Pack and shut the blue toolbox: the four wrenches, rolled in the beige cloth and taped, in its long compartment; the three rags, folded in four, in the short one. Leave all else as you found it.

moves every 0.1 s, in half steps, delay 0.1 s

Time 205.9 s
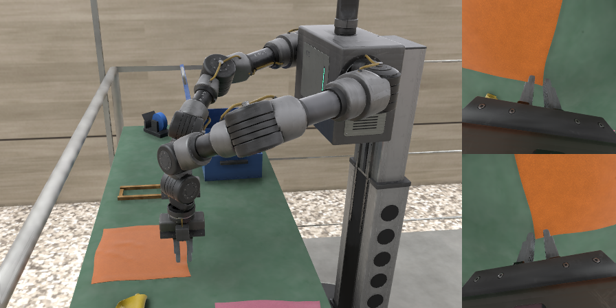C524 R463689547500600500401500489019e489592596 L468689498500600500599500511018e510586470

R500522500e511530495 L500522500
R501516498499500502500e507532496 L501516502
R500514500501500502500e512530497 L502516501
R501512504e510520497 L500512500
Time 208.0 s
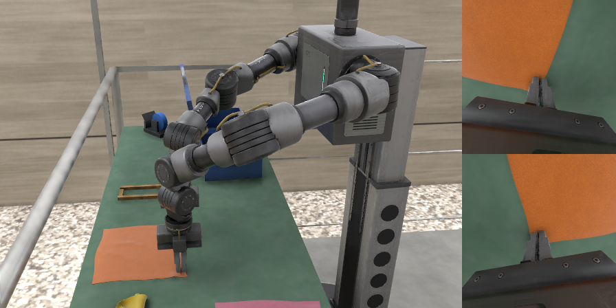C524 R461696547499600499401499489000e491602595 L466696498500600500599500511000e509591472

L498502501
R498500501 L498502501
hold
L498502501
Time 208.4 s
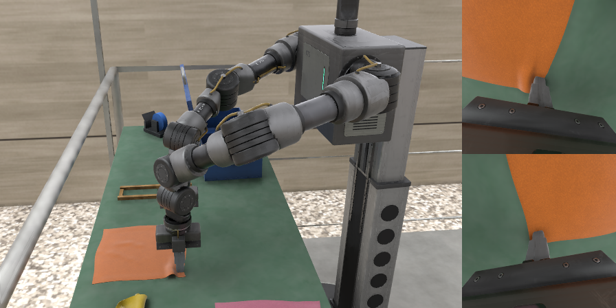C524 R461696547499600499401499489000e492602594 L466696498500600500599500511000e509591473

hold
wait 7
R498500501
hold
hold
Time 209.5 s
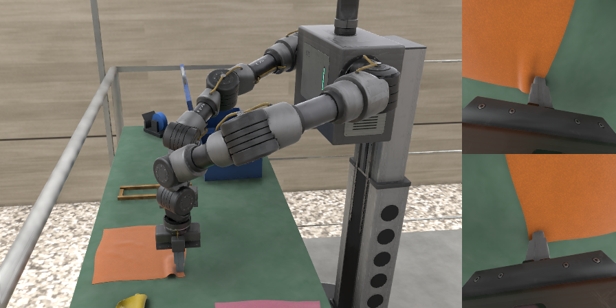C524 R460696547499600499401499489000e492602594 L465696498500600500599500511000e509591473

hold
L504502501
R502500499 L511502501
R504500501 L515502502
R507500502 L519502503
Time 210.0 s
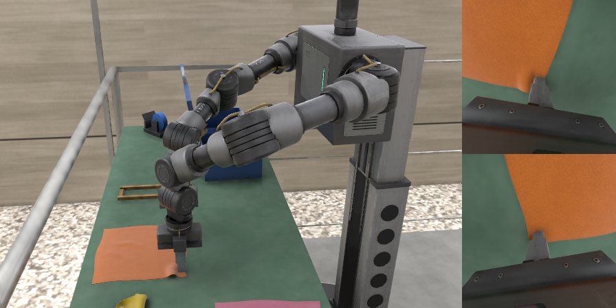C524 R461696547499600499401499489000e492602594 L467696498500600500599500511000e509591472

R509500504 L524502504
R509500504e487488514 L526502505e510494489
R513500509e482488519 L529502507
R518500512 L532502510
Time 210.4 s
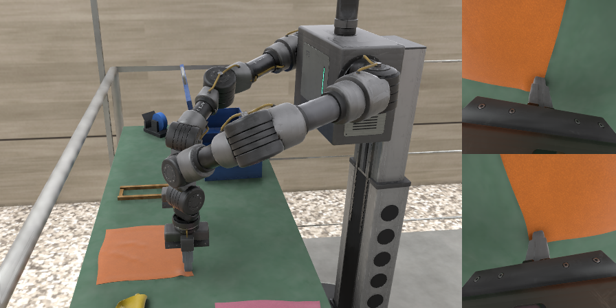C524 R463696548499600499401499489000e490601597 L471696499499600500599501511000e511590470

R525500518 L538502517
R533500522 L541502522
R539500529 L545502527
R544500532 L548502533
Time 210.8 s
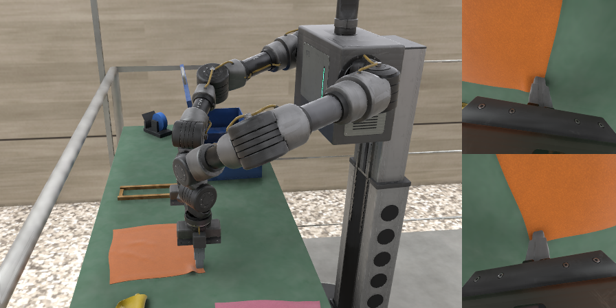C524 R469696552499600499401499489000e485600604 L479696503499600500599501511000e513590467

R549500535 L551502536
R553502538 L553502538
R556502541 L556502539e497506505
R559502542 L558502540e494504508
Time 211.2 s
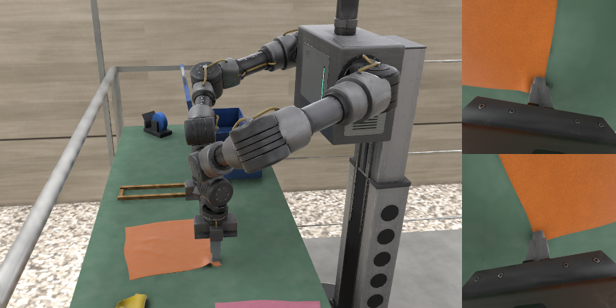C524 R480696560499600499401499489000e480601614 L490696511499600500599501511000e514592466

R561502542 L559502542
R562502539e491504527 L559502542
R560502538e493488512 L558502540
R561502535e495488505 L557502536
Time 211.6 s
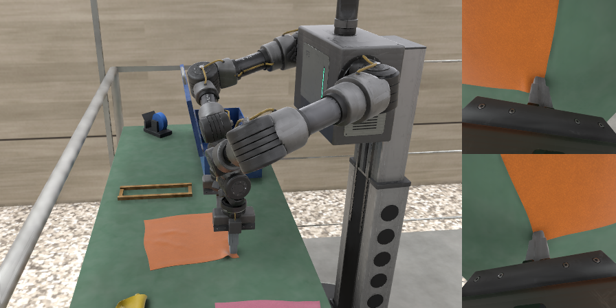C524 R493696568499600499401499489000e477602621 L502696519499600500599501511000e512593468

R558502532e498500507 L556502533
R556502531e501510504 L555502529
R552504525e502510499 L552502523
R551504520 L549502520
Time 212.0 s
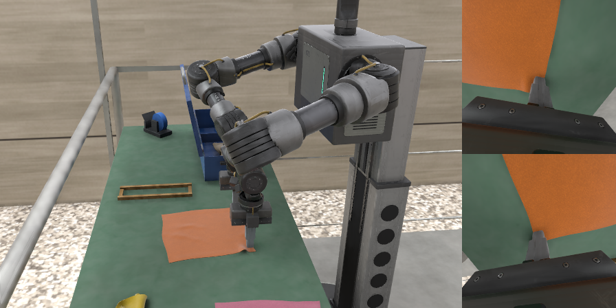C524 R505696575499600499401499489000e476602622 L514696526499600500599501511000e510596473

R549504514e506500482 L548502516
R549504512e507490473 L551502513
R548504510e509496473 L551502511
R548504510e512508476 L550502509
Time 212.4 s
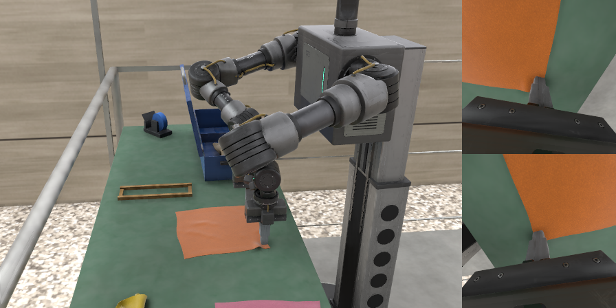C524 R516696578499600499401499489000e478601619 L524696529499600500599501511000e508599476

R548504510e511512478 L546502510
R541504508e513512478 L542502510
R535504505 L535502505
R524504504 L526502503
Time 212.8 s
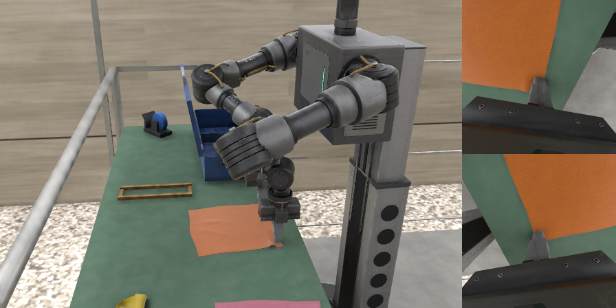C524 R525696580499600499401499489000e480603614 L533696531499600500599501511000e506603481

R513504501 L515502502
hold
R502504499
hold
L500500500
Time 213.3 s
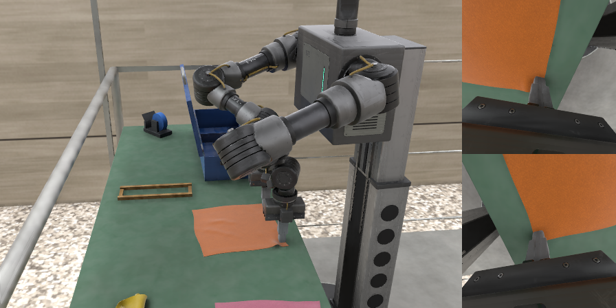C524 R527696581499600499401499489000e481604612 L536696531500600500599501511000e505604484

R502496499 L500494500
R502490501 L500488500
R500488500 L500486500
R499490498500498500514 L500490500500498500514
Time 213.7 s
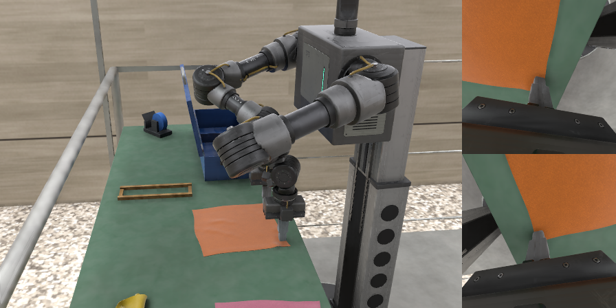C524 R528695581499600499401499489000e481603611 L536694531500600500599500511000e505603484

R497494497500496500511 L498494501500496500511
R494498493500494500523 L496498499500494500523
R494500491500492500500 L494500500500492500500
R494500493500490500518 L494500500500492500518
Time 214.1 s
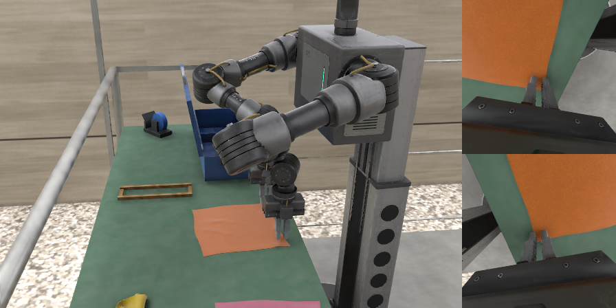C524 R527694580499600499401499486013e481602611 L535693531500600500599500514011e504602484

R497500495500492500500 L496500499500492500500
R497500497500496500500 L498500501500494500500
R499502498500498500500 L498502501
R499506498 L498506501
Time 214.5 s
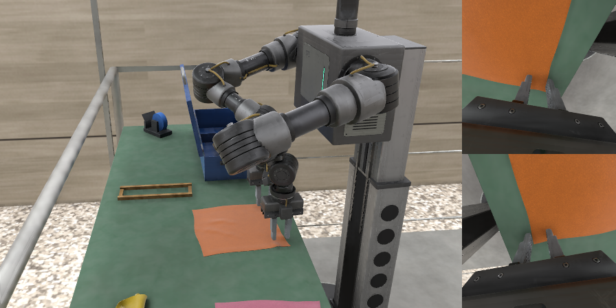C524 R526694579499600499402499481029e481601611 L534693531500600500598500519029e505601483

R500512500 L500510500
R500514500 L502512499
R500510500 L500512500
R500508500 L500508500
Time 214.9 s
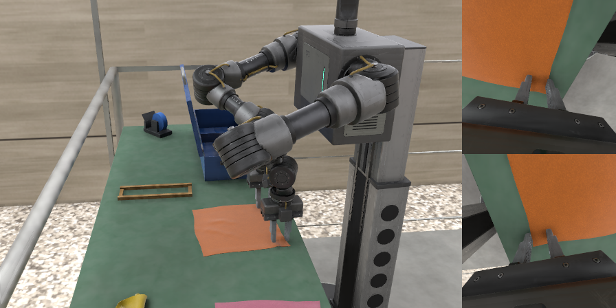C524 R526696579499600499402499481029e481603611 L534696531500600500598500519029e505603483

L500504500
R500506500500500500497 L500502500500500500497
R498506501500500500496
R498506499500500500504 L498502501500500500496
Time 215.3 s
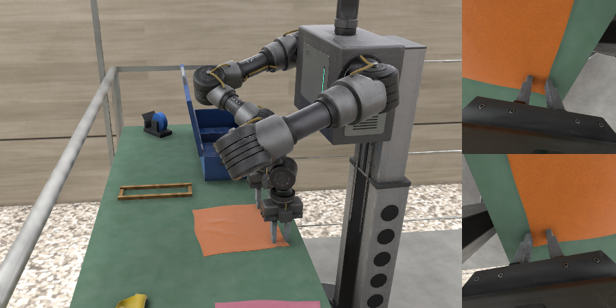C524 R526696579500600499402500481025e481603611 L534696531500600500598500519026e506604482

R494506500 L496502499
R492506500498500501492 L491502498500500500493
R491506498 L491502498
R491506498500500500494 L491502498500500500494
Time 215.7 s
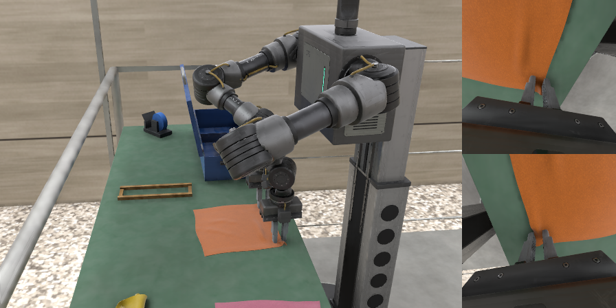C524 R525696579500600499402500481015e481603612 L534696531500600500598500519015e506603482

R489506499 L489502499
R490506501501500502497 L489502497500500500497
R490506501 L491502496
R490506501 L493502496500500500495
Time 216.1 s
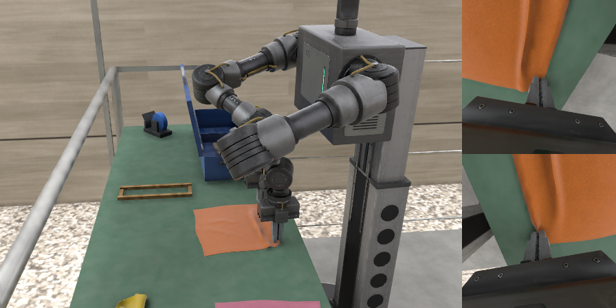C524 R524696578500600499402499481004e481603613 L532696531500600500598500519003e506603481

R490506501 L493502496
hold
hold
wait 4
R495498503499500504500 L498496499499500504500
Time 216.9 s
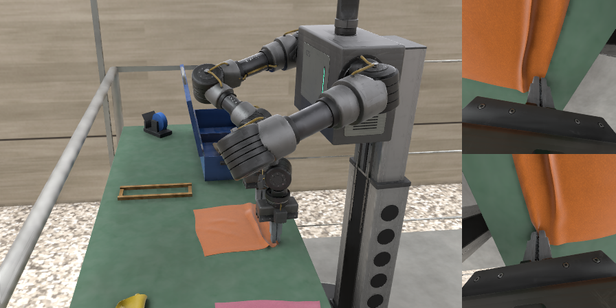C524 R523696578499600499402499481003e480603613 L531696531500600500598500519002e507602480

R495490503499500511500 L497488497499500511500
R497482505500500515495 L499478496498500515500
R501474504498500515500e514470461 L501474498500500515500
R501470502497500513500e515456457 L501472498499500513500e477474537
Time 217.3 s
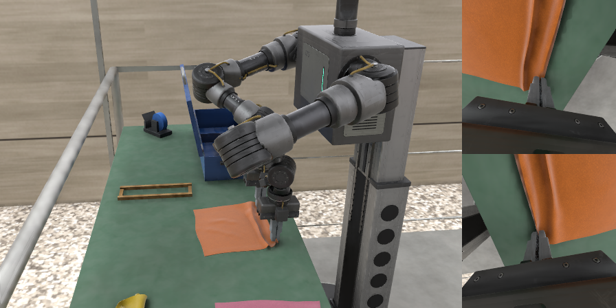C524 R522694578493600498402493481002e481601610 L530694531493600500598507519002e505601482

R499470502499500511500e514446461 L499470498501500510500e467444554
R495470503e506452478 L496470499e455392578
R490468503 L489470497e461372579
R482466501501500498500 L480466495501500496500e486384535
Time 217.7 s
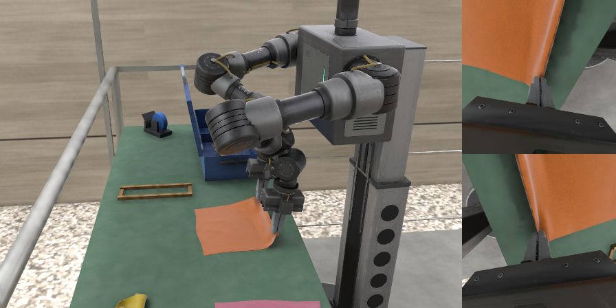C524 R522688578486599496403485481002e483591603 L530687530486599502597514519002e498589494

R475462498501500496500 L476462494e509404487
R469464494500500494500 L471464491505500495500e523434453
R467470494500500494500 L468470490504500493500e531458430
R464478495500500492500 L464478491504500491500e534478425
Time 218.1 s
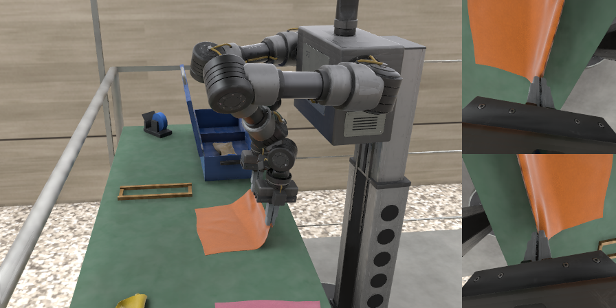C524 R517680578489599496403488481002e480583609 L525680530488599503597511520002e498569494

R462486496499500488500 L463486493503500489500e533496431
R462490496500500484500 L463490491502502485500e533504435
R460492496501500481500 L460492490504502482500e531506444
R459494494501498479500 L458494490503500481500e525514454
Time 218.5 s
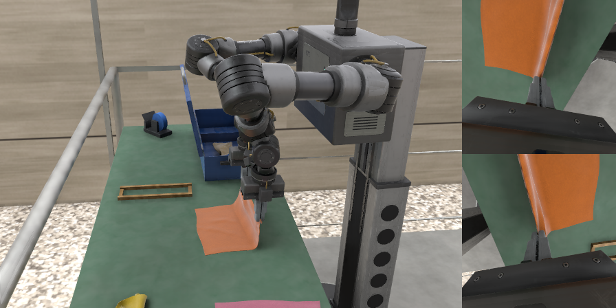C524 R510676576497600495402496481002e475580619 L518676528497600506598502519002e506566479

R459496492503498479500 L460496490505500478500e518516468
R457498495503500479500 L460498490505502478500e511520480
R457500495501500479500 L458500489503502479500e506528484
R457508495500500477500 L458510490503500479500
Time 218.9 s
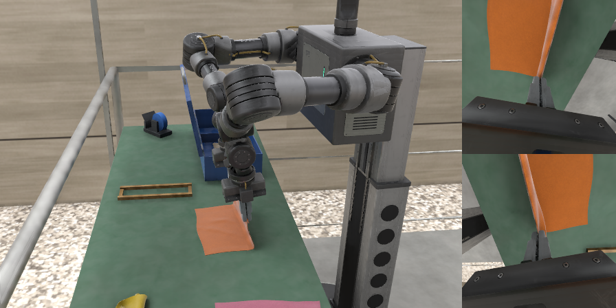C524 R501675574512599497403511480002e472580628 L509675526512599509597487519002e510569472

R455518493502500477500 L456518489505500478500
R453526494503500479500e501534496 L454526490505500478500
R455530493503498479500 L456530489505502478500
R462528496501500481500 L464530491504502482500
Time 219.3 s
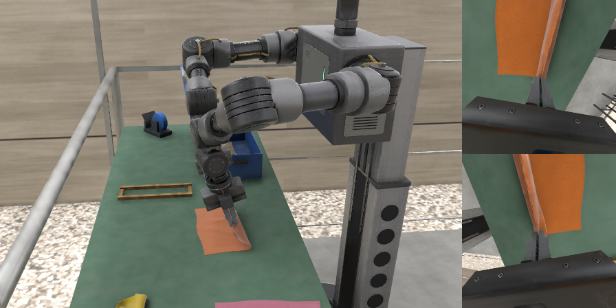C524 R492678573528596497406527480002e472585630 L500678525527595513594471518002e508575474

R470522498500500485500 L473524493501500487500
R483514498 L484514494500500492500e490524517
R494506502501500498500
hold
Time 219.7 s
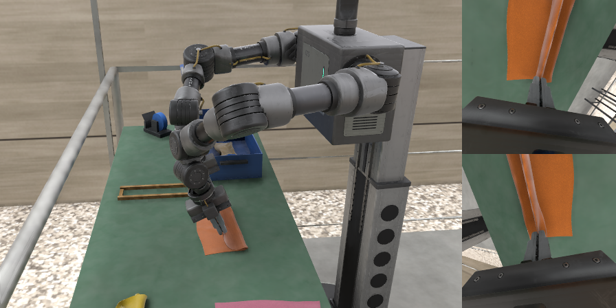C524 R485683571538592498409537480002e473589626 L493683523537592514591461517002e504580480

hold
R499500502
R497502503 L498502499
R492510502501500498500 L495510497499500496500
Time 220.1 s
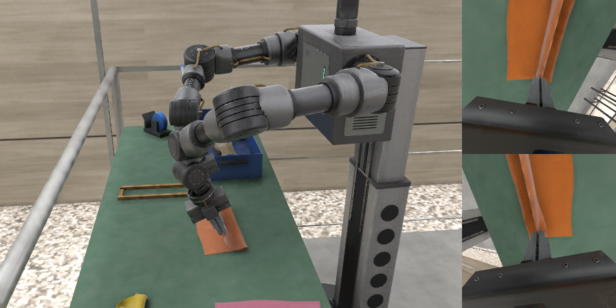C524 R485683571538592498409537480002e473589626 L493683523537592514590461517002e504581480

R488518501501498496500 L491518496500500494500
R483524498500498494500 L486524495500502494500
R479528497500500492500 L482528494500502494500e488530526
R479530499502500491500 L480530495500500494500e488540526
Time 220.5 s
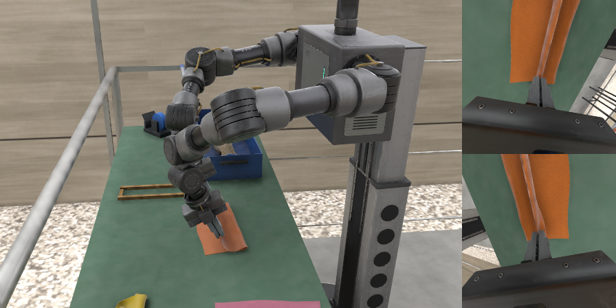C524 R483687571541591498411540480002e475592623 L491686523540590515589458516002e502583483

R479528499502500493500 L482528494500500492500
R483522498501500496500 L486522493
R487514499501500498514 L488516495501500498514
R490506503500500500504 L493508498499500498504
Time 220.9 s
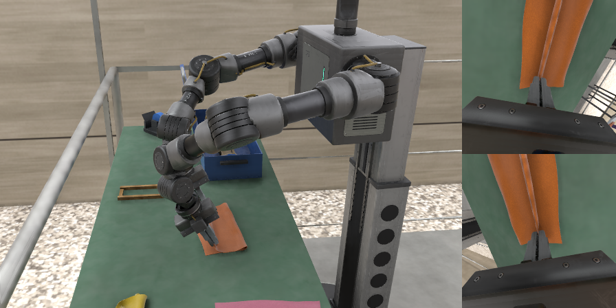C524 R479692570546589499413545480002e478597615 L487692522544588515587454516002e500590489

R494502502498500501507 L496502499500500500500
R496500499499500502500 L496500501501502502493
R498500499499500504507 L498500501499500504503
R496498499500500506500 L498498501500500506500
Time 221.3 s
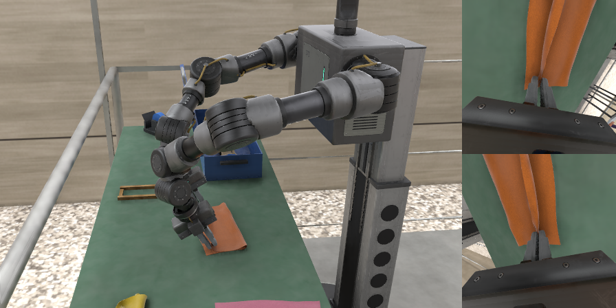C524 R478693570546589499413545480008e479597615 L486693522545588515587453516007e500591490

R496498499500500506500 L496498499500500508500
R493500498500500508500 L493500498498500509500
R491502498501500510500 L491502498497500511500
R489504499500500515500 L487504499495500514500
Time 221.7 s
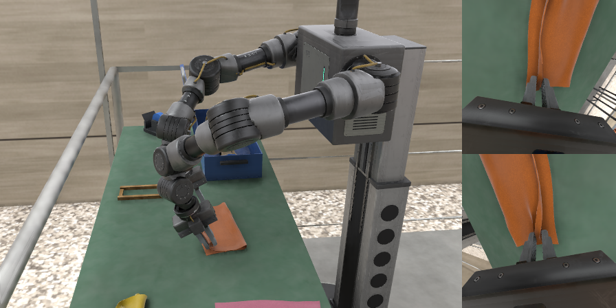C524 R476693570541591499411540480013e478596616 L485693521540591514589458516012e501590488

R487504497499500519500 L485504498494500516504
R484502496499500519500 L484502496494500518500
R482500496500500516500 L482500496494498516500
R479500497500500515500 L479500497495500514497
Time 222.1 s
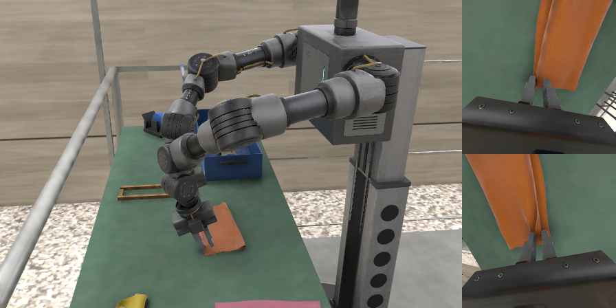C524 R473694569529596498406529480013e476595618 L482694521529595510594470518016e502589485

R476500496499500513500 L476500496497500513500
R474498497501502512500 L476498496495500514500
R476498496501500512504 L478498495495500512500
R484496496499500513500 L482496496497500511500
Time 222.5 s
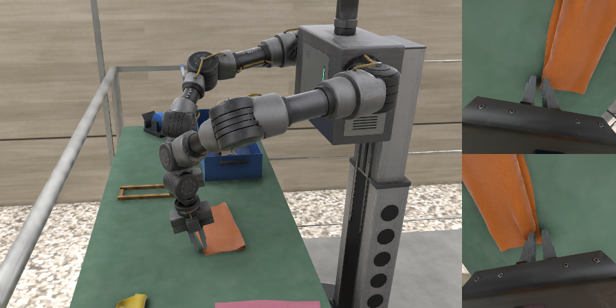C524 R468694569520598499404519481013e476593618 L477694520519598507596480519013e502588484

R491494496499500511500 L489494497497500511503
R498484499499500511500 L498484499497500511500
R504472499499500511505 L504472499499500511509
R508456500499500513500 L508456500499500511500
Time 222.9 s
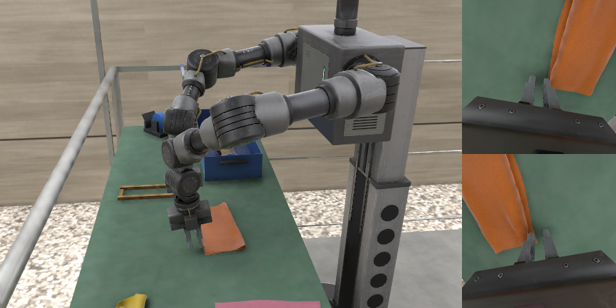C524 R466692568512599498403511480017e476591619 L475692519511599505597488519016e503586482

R512448499501500510505e495454514 L512448499499500511505
R513446501501500510500e494452508 L515446500498500509500
R513450503500500508503 L515450500498500507503e510456485
R511458501500500506500 L508458500498500507500
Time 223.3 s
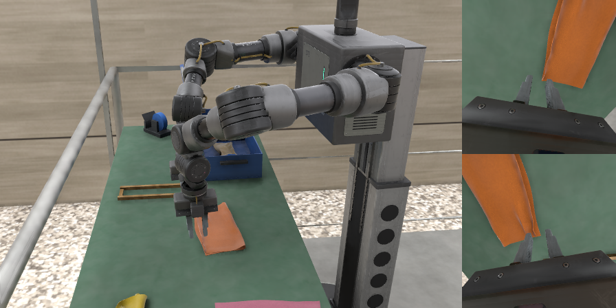C524 R468682568503600498402503480027e474583622 L477682519503600504598496519027e506578476

R506470500499500504500 L504470501499500504500
R502486499 L504486501
L502496499
hold
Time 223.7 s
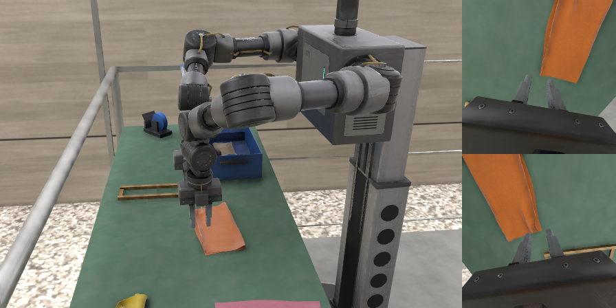C524 R470675568499600497402499481030e474577624 L479675519499600503598500519030e507573474

hold
R502500501
hold
L499500502
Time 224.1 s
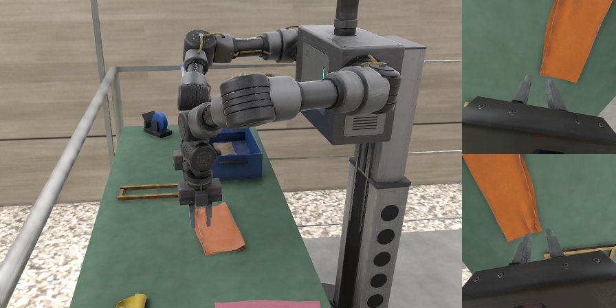C524 R470675568499600498402499480030e474577623 L478675519500600503598500519030e508573474

hold
hold
hold
R503500497500494500505 L505496495
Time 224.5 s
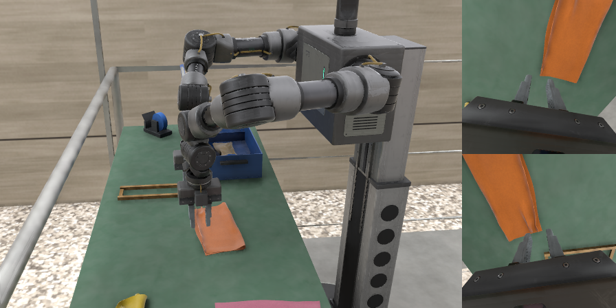C524 R470675568499600498402499480030e474577623 L478675519500600503598500519030e507573475

R507500494500488500500 L509494487502500501500
R508500492502482499500 L511492480504502501500
R510500489502476499504 L513492478504502501500
R511500489502474501500 L516490475504502501500
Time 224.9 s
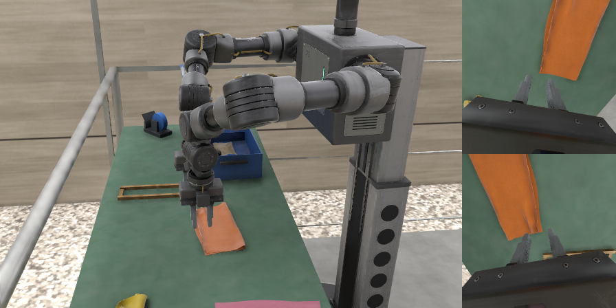C524 R471675567500600498404499473035e474577622 L480674517499600504598500519030e510572471

R511500489501472502504 L518488473504502501500
R513500488500468500500 L517488471506504500500
R513498486502468499504 L519490470506504500500
R513498486502468499500 L521490470506502500500
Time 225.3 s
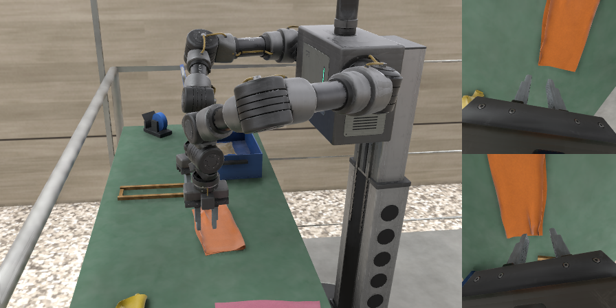C524 R473675564500600499412499452043e475576618 L483672511499600508599500517030e516571463

R515500486500466500504 L519488470506502500500
R513502486500468500500 L518488473506502500500
R513502488500470500505 L517490477506502500500
R513502486500468500500e511488478 L517492477506502500500
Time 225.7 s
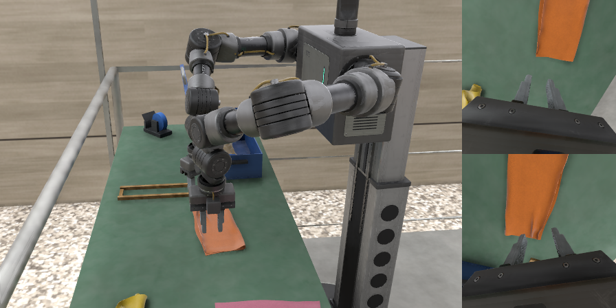C524 R476675561500600500426500433051e477575614 L487669505498599513599500515030e523570455

R513502486500466500506 L519492476506502500500
R513506486500466500500 L520492476509502502500
R515508486500464500506 L522492475509502502500
R514510484500462500500 L522490475509502502500e541496475
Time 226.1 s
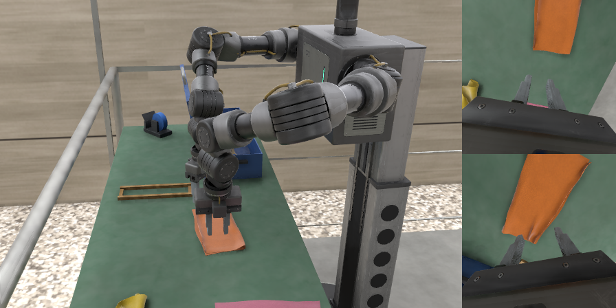C524 R479676558500600500445500416062e479573610 L491668500498598519599500513030e531570449

R514512484500462500506e508516483 L520490476509502502500
R515514486500462500500e507520486 L521492478511502501500
R515516486500462500506e507520486 L521492478511500501500
R512516484501464502500e508518483 L520492480509500502500
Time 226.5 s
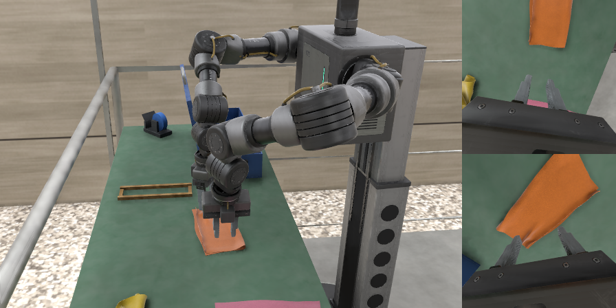C524 R482679554501600500471500404074e481576606 L496666494497597525599500512030e541570443

R513516486500468500504e507522488 L518492481508502500500
R513516488500470500500e504526491 L514494484508502500500
R510516489498472501500e502524493 L513496488506500500500
R508514492498478501500e502516491 L510496491504500501500
